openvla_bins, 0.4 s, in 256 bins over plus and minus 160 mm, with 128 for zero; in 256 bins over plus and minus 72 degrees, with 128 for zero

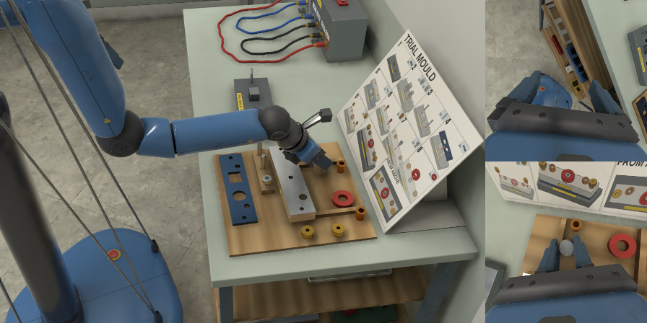R 192 -6 1332, 56 34 75, 48 61 -63, 29. L -378 -276 1504, 42 44 79, 83 18 -53, 94. Base. Camera 968, 0 -72 -69

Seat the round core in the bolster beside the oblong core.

123 106 116 128 127 127 0 128 128 128 128 128 128 255 128 128 128
